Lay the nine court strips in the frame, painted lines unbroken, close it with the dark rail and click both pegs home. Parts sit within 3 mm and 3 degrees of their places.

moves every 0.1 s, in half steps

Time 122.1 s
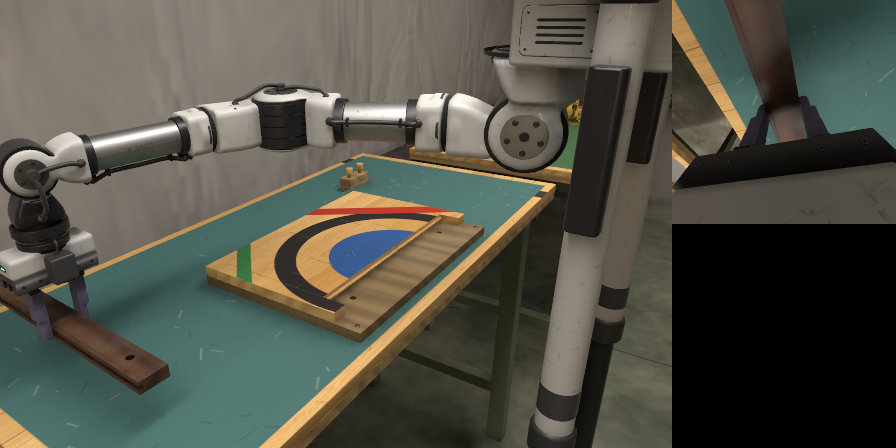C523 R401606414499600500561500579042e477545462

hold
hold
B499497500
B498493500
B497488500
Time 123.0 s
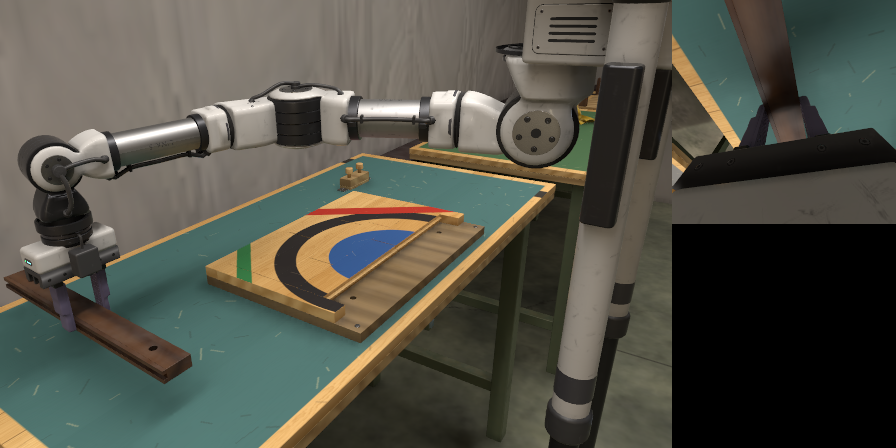C523 R408606420499600500561500579042e484545468

B492466500
B492463500
B491460501
B491458501
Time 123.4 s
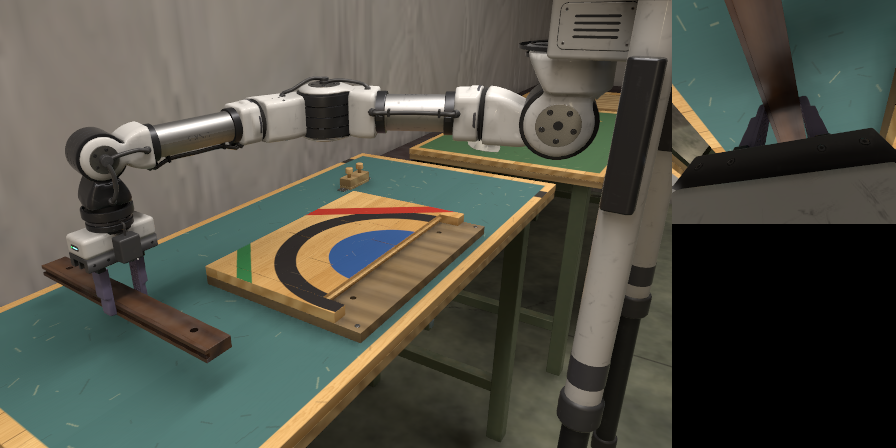C523 R419606430499600500561500579042e495545478

B490456500
B490455500
B490454500
B490453500
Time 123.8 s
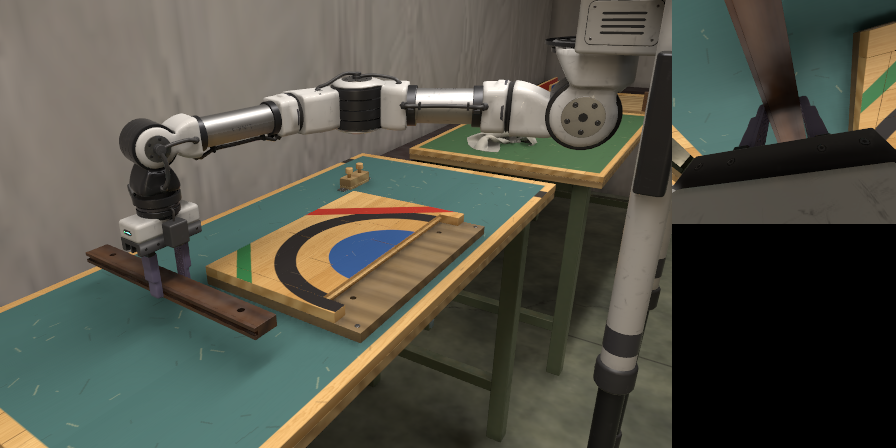C523 R433606442499600500561500579042e509545490

B490453500
B489453500
B490455500
B490457500
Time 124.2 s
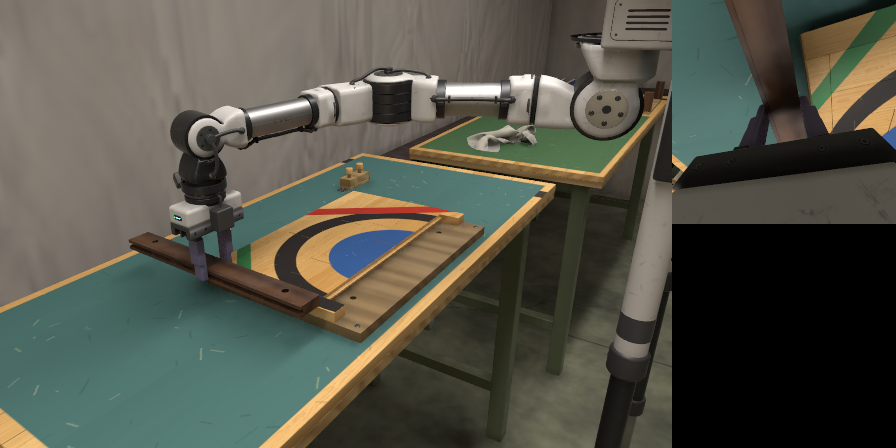C523 R447606455499600500561500579042e524545503

B491459501
B492462501
B493465500
B493469500
